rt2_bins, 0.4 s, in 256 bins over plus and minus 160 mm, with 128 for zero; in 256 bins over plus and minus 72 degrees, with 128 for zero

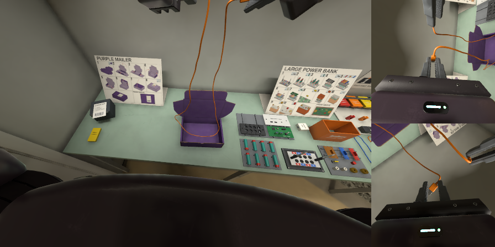R 486 -86 613, 72 41 -56, 1 80 60, 24. L 468 28 624, 76 -38 -52, -56 3 -83, 10. Base. Head 6 58. Camera 124 3 696, 52 5 -85, 10 -100 0

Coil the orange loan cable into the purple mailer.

0 148 172 76 80 126 165 255 123 178 128 128 128 130 255 128 128 128 128 128
